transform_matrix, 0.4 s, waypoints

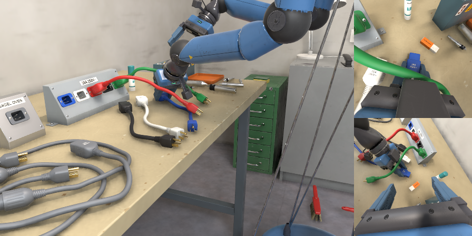R 546 -47 166, 34 64 -69, 92 -7 39, 94. L 554 66 20, 60 -37 -71, -52 -85 0, 34. Camera -82 947 291, 52 -79 -31, -84 -55 -1
right matrix: -0.202 0.918 0.342 0.546 0.765 -0.070 0.640 -0.047 0.611 0.391 -0.688 0.166; gripper: 0.094
left matrix: 0.603 -0.525 0.601 0.554 -0.371 -0.851 -0.370 0.066 0.706 0.000 -0.708 0.020; gripper: 0.034

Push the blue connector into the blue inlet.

right matrix: -0.201 0.917 0.343 0.546 0.766 -0.071 0.639 -0.047 0.611 0.391 -0.688 0.166
left matrix: 0.680 -0.291 0.673 0.532 -0.207 -0.957 -0.205 0.070 0.704 0.001 -0.710 0.024; gripper: 0.000
